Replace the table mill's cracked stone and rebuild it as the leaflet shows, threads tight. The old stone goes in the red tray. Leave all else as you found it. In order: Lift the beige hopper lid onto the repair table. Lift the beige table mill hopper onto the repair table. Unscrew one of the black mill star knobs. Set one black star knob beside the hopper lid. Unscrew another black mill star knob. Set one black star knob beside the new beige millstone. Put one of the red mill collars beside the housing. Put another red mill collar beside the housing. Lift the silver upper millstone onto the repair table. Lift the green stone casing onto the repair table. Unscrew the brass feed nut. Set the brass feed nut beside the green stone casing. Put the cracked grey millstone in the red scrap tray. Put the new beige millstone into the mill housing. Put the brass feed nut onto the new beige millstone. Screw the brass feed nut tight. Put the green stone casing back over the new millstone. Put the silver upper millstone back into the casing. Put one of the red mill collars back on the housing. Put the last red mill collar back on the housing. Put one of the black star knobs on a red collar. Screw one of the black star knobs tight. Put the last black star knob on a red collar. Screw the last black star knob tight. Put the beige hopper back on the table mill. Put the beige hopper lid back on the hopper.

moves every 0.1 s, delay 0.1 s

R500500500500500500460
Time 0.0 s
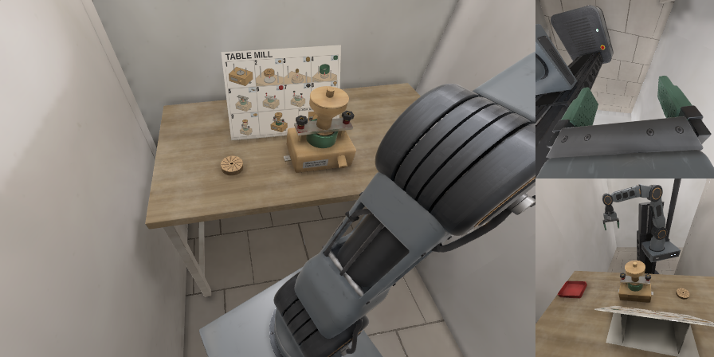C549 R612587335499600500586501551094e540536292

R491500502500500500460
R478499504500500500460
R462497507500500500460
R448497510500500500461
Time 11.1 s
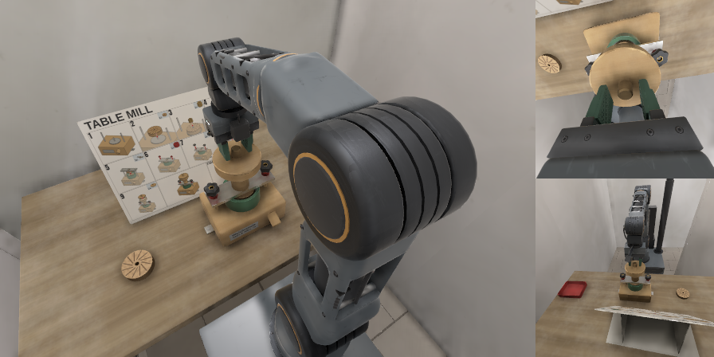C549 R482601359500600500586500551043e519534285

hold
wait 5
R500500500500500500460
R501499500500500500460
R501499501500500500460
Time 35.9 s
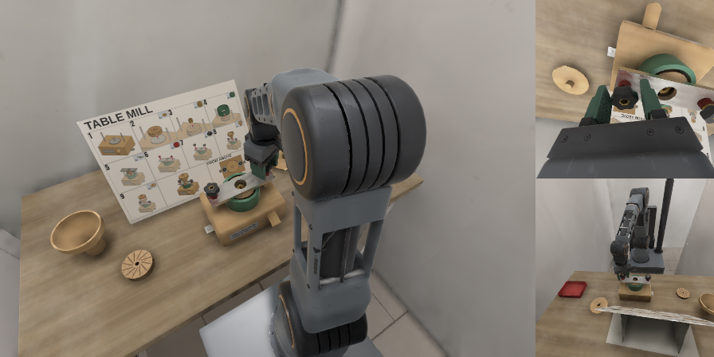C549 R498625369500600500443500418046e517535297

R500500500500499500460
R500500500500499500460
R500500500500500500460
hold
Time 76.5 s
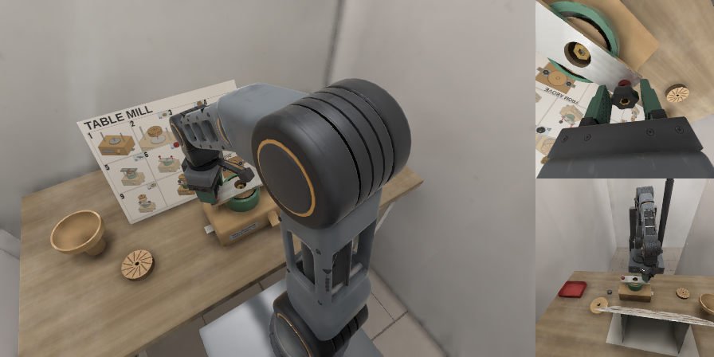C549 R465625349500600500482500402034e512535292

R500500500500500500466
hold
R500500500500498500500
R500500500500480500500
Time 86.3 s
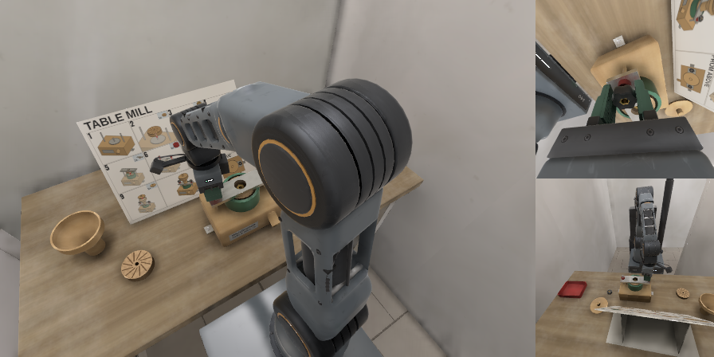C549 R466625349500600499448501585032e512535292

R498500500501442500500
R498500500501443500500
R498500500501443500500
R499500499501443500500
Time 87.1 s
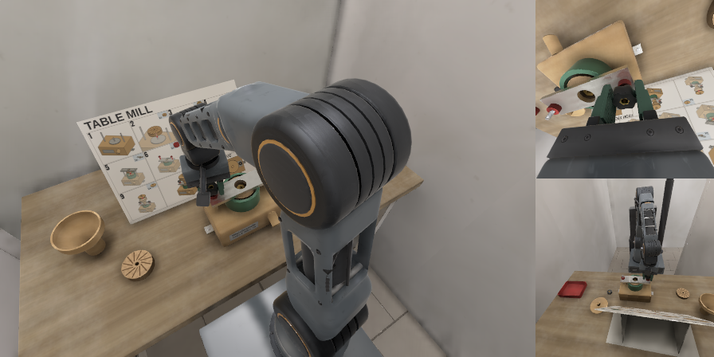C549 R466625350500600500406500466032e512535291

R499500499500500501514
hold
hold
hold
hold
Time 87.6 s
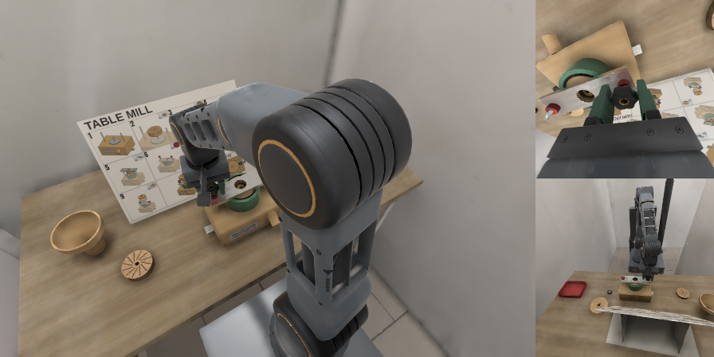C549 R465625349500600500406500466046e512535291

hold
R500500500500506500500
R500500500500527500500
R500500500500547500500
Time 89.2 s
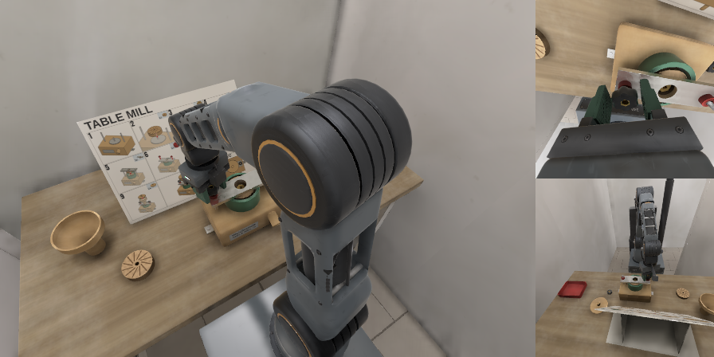C549 R465625349500600500576500565046e512535291

R500500500499557501500
R500500500499557500500
R500500500500557500500
R500500500500557500500
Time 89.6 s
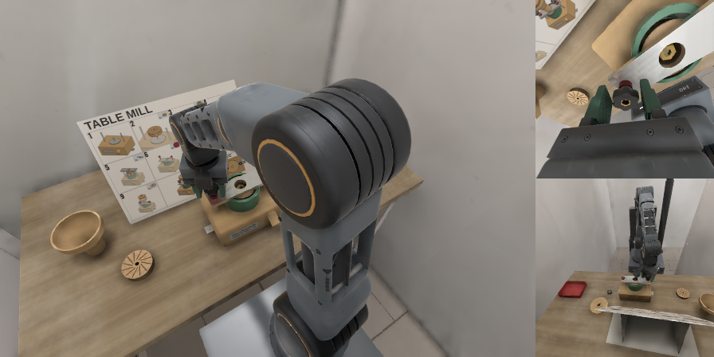C549 R465625349500600500599500484046e512535291

R500500500500558500500
R500500500500558500500
R500499500500557501500
R500499500500557501500
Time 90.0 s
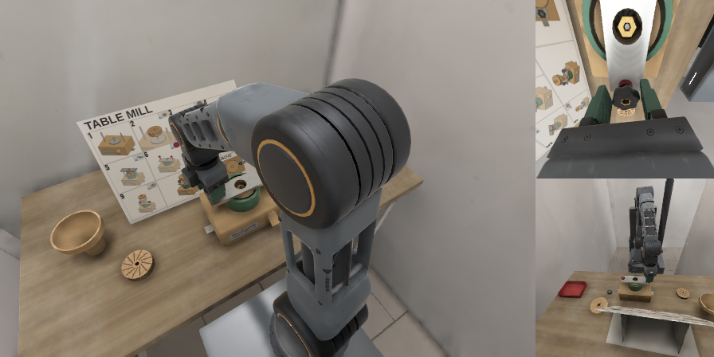C549 R465625349500600500551500414046e512535291

R500500500500557500500
R500500500500551500500
R500500500500531500500
hold
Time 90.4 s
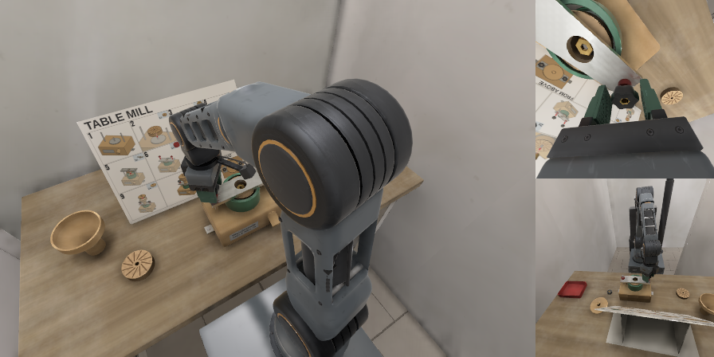C549 R465625349500600500484500401046e512535291

hold
R500500500500500500460
R500500500500500500460
R500500500500500500460
hold
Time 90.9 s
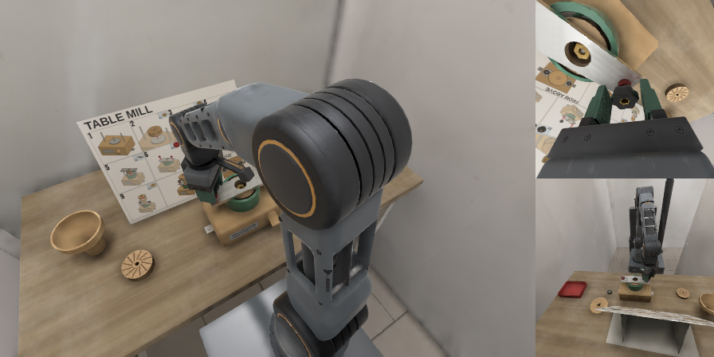C549 R465625349500600500482500402036e512535291

R501500500500500500464
hold
R501500500500499500500
R500500500500484500500
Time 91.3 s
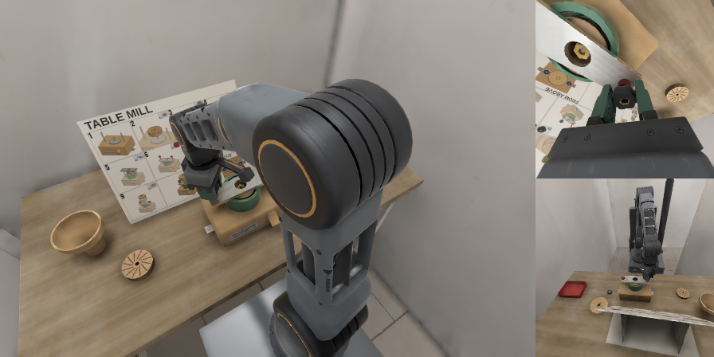C549 R465625349500600500483500402032e512535291

R500500500500461500500
R500500500500447500500
R501500501500444500500
R500500501500443500500
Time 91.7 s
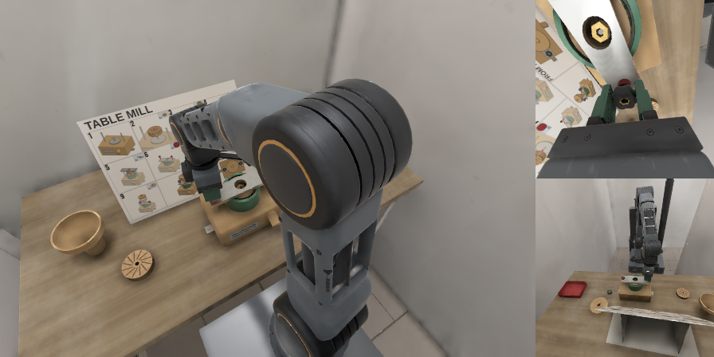C549 R466625349500600499559500420032e512535292

R500500501501443500500
R500500502501442500500
R500500502501442500500
R500500502501443500500
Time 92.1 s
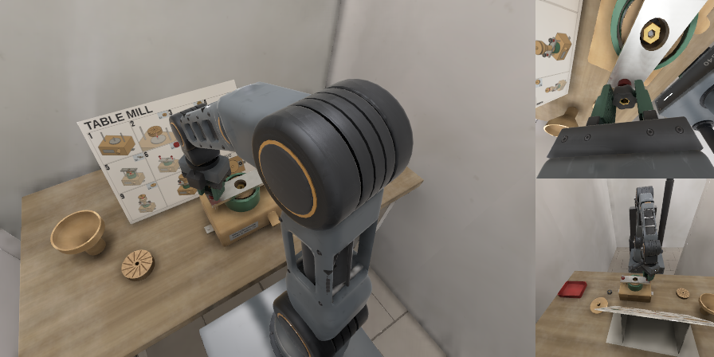C549 R466625349500600499600500494032e512535291

R499500502501443500500
R499500502501442500500
R499500502501442500500
R498500502501443500500
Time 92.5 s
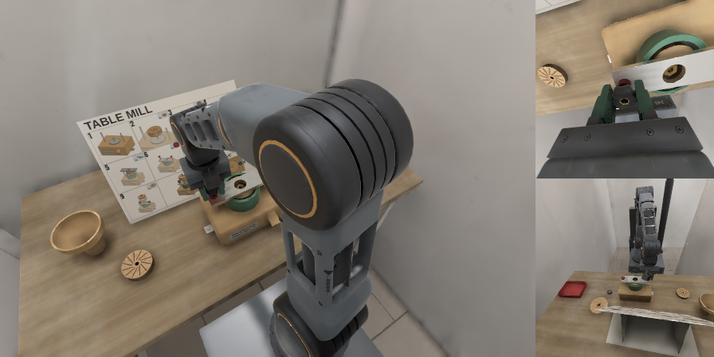C549 R466625349500600499576500565032e512535291

R498500502501443500500
R498500502501443500500
R498500502501443500500
R498500501501443500500
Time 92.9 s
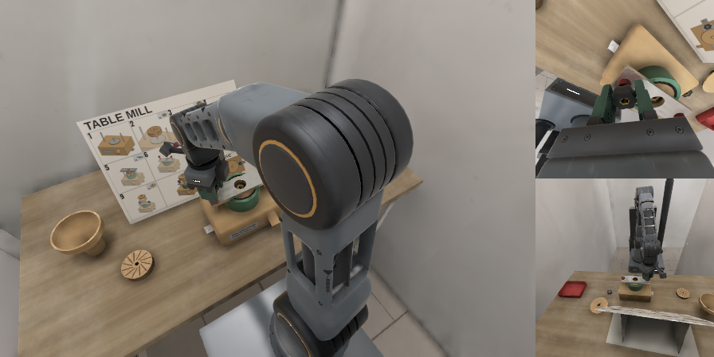C549 R466625349500600499500501600032e512535291

R498500501501442500500
R498500501501442500500
R498500500501442500500
R498500500500443500500
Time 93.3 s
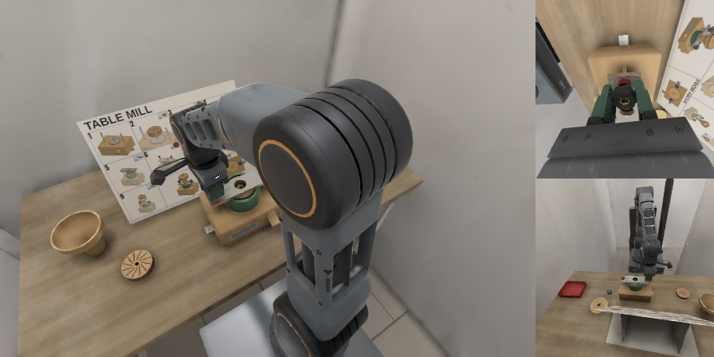C549 R466625349500600500423501564032e512535291

R498500500500443500500
R498500499501442500500
R499500499500442500500
R499500499500458500500
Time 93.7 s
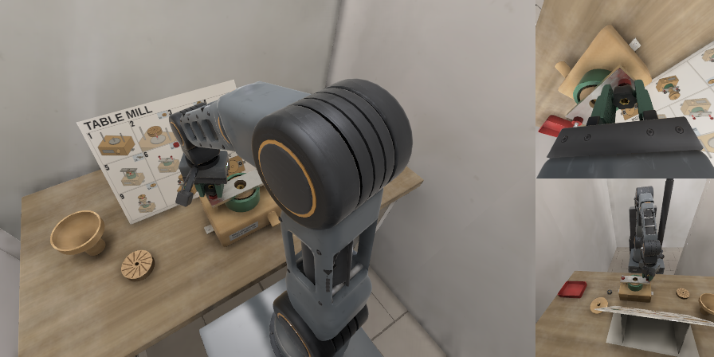C549 R466625350500600500402500482032e512535291

R499500499500481500500
hold
hold
R499500499500500500514
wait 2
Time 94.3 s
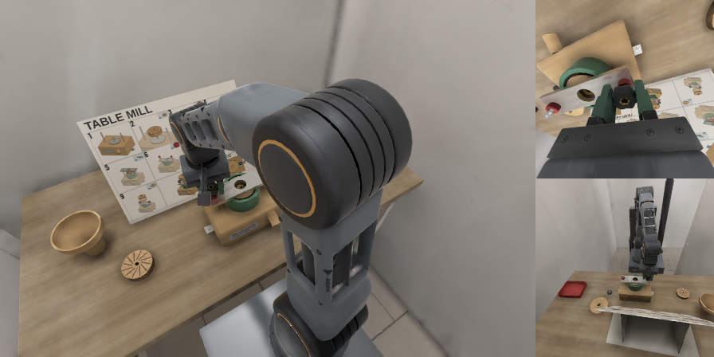C549 R466625350500600500406500465032e512535291

hold
hold
R500500500
R501500500500506500500
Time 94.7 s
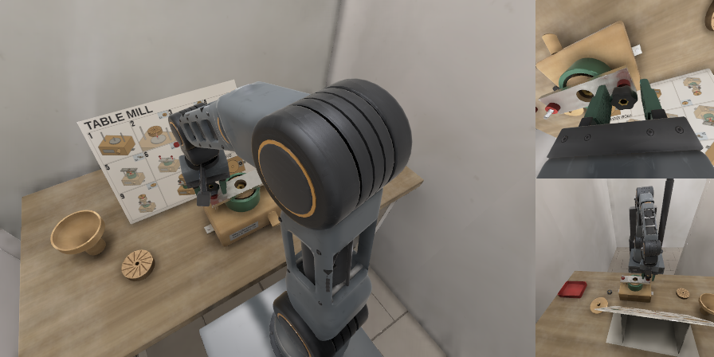C549 R465625349500600500406500466046e512535291

R500500500500527500500
R500500500500548501500
R500500500500556501500
R500500500500557500500
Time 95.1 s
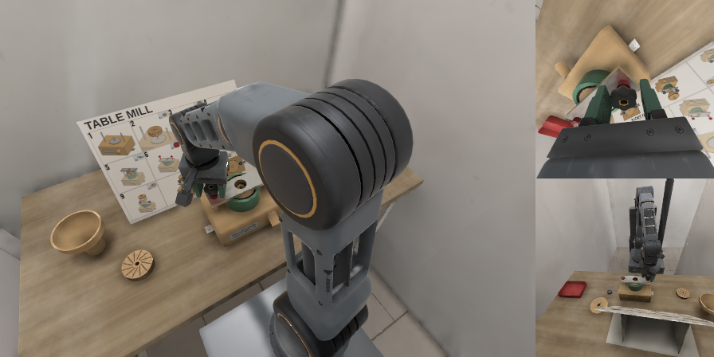C549 R466625349500600500403500525046e512535291

R500500500500557500500
R500500500500558500500
R500500500500558500500
R500500500500557500500
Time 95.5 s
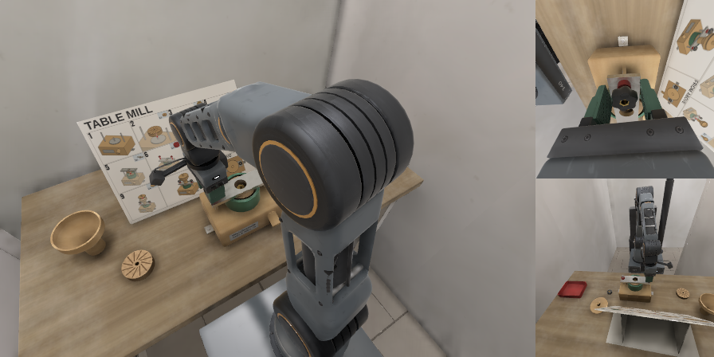C549 R465625349500600500467500594046e512535291

R500500500500557500500
R500500500500557501500
R500500500500557501500
R500500500499558500500
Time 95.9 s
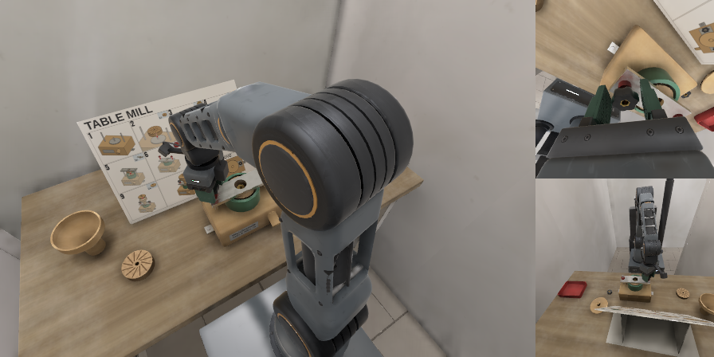C549 R465625349500600500541500591046e512535291

R500500500499557500500
R500500501500557500500
R500499500500557500500
R500500500500558501500
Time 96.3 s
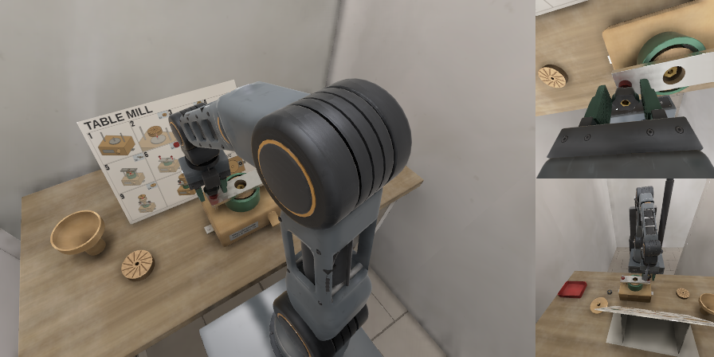C549 R465624349500600500596500527046e512535291

R500500500500558501500
R500500500500557500500
R500500500500557500500
R500500500500557500500
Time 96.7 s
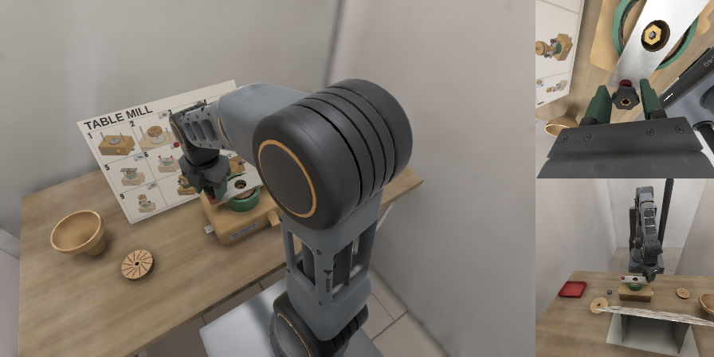C549 R465625349500600500576500435046e512535291

R500500500500557500500
R500500500500557500500
R500500500500558501500
R500500500500552501500
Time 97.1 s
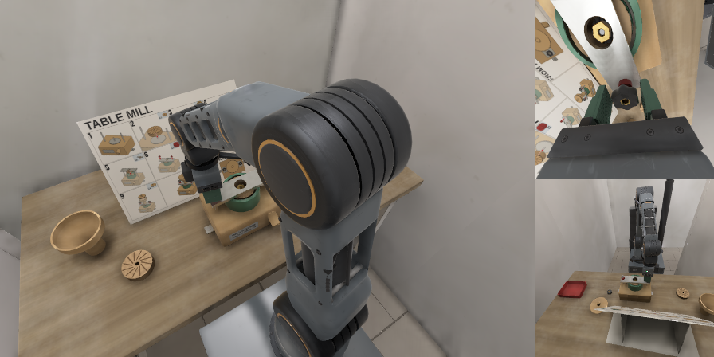C549 R465625349500600500510500400046e512535291

R500500500500531500500
hold
hold
R501500500500499500460
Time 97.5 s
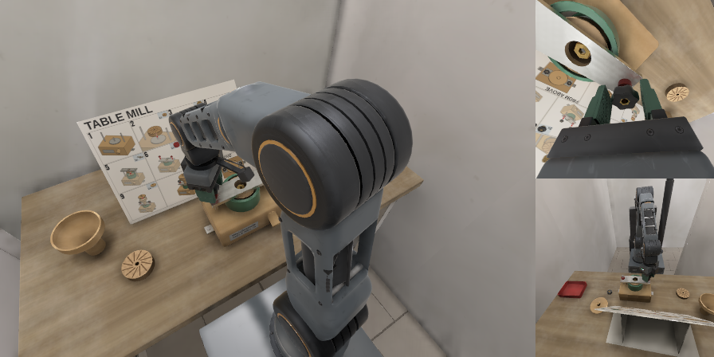C549 R465625349500600500482500402046e512535291

R501500500500500500460
R500499500500500500460
hold
R500500500
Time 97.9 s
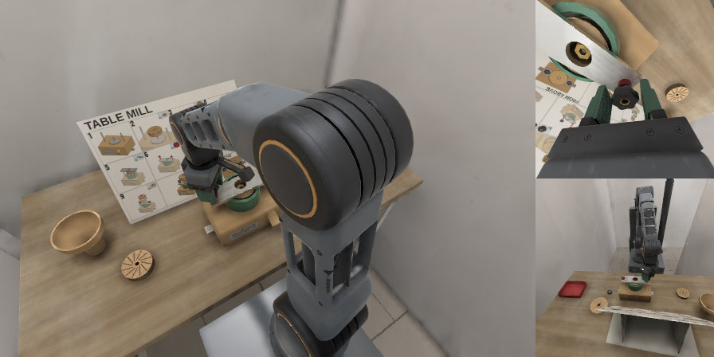C549 R465624349500600500483500402037e512535291

R500500500500500500463
hold
R500500500500485500500
R500500500500461500500
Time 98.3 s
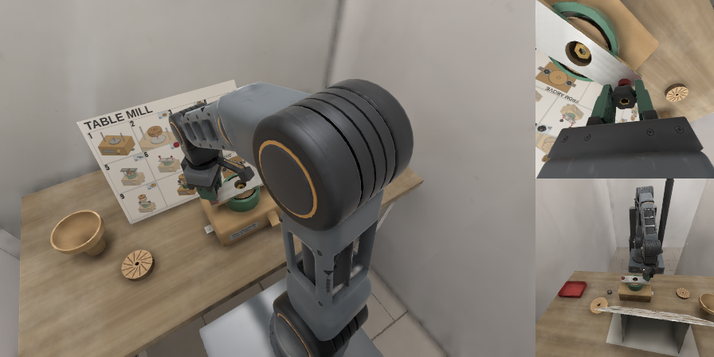C549 R465624349500600500492500400032e512535291

R500500500500447500500
R500500501500443500500
R500500501500443500500
R500500501501443500500
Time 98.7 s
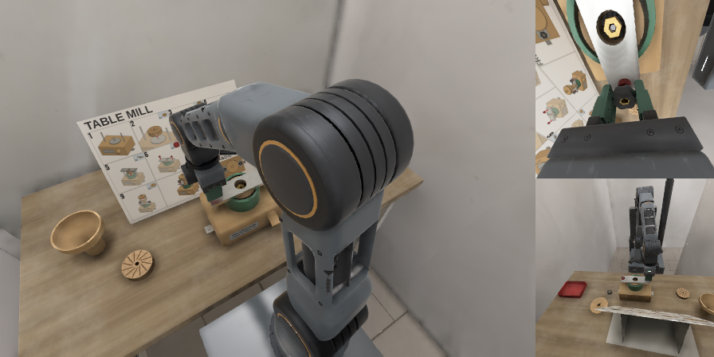C549 R465624349500600500568500427032e512535291

R500500501501443500500
R500500502500443499500
R500500502501442499500
R499500502501442500500
